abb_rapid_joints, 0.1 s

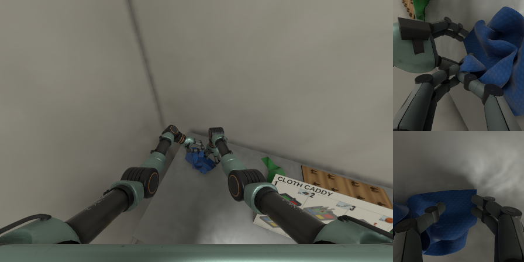R joints 37 -13 40 -7 -86 142, 549 -93 828, -14 4 -99, -67 -74 7, 44, tips 0 -31 146, 12 30 147, -12 29 147. L joints 38 -9 38 41 -75 -82, 591 -30 895, 0 -73 -68, -22 66 -72, 0, tips 0 6 146, 12 -5 146, -12 -4 147. Torso joints 836. Base. Head 0 49. Camera 133 0 1595, 66 0 -75, 0 -100 0
T_ROB_R: MoveAbsJ [37.1,-13.3,40.2,-6.9,-85.9,142.2], vmax, fine, tool0;
T_ROB_R: g_MoveTo 43.6;
T_ROB_R: Set_thumb [0.0,-31.2,145.7];
T_ROB_R: Set_index [11.5,29.7,146.7];
T_ROB_R: Set_middle [-11.5,29.4,146.9];
T_ROB_L: MoveAbsJ [38.2,-9.4,38.4,41.1,-75.5,-82.2], vmax, fine, tool0;
T_ROB_L: g_MoveTo 0.0;
T_ROB_L: Set_thumb [0.0,6.5,145.7];
T_ROB_L: Set_index [11.5,-5.0,146.3];
T_ROB_L: Set_middle [-11.5,-4.3,147.4];
Set_torso [835.9];
Set_base [0.0,0.0,0.0];
Set_head [0.0,48.6];

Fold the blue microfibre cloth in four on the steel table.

T_ROB_R: MoveAbsJ [37.4,-13.3,39.6,-6.8,-85.5,142.2], vmax, fine, tool0;
T_ROB_R: g_MoveTo 43.8;
T_ROB_R: Set_thumb [0.0,-31.3,145.6];
T_ROB_R: Set_index [11.5,29.1,146.5];
T_ROB_R: Set_middle [-11.5,28.9,146.7];
T_ROB_L: Set_thumb [0.0,-15.7,133.2];
T_ROB_L: Set_index [11.5,10.6,138.6];
T_ROB_L: Set_middle [-11.5,13.9,137.9];
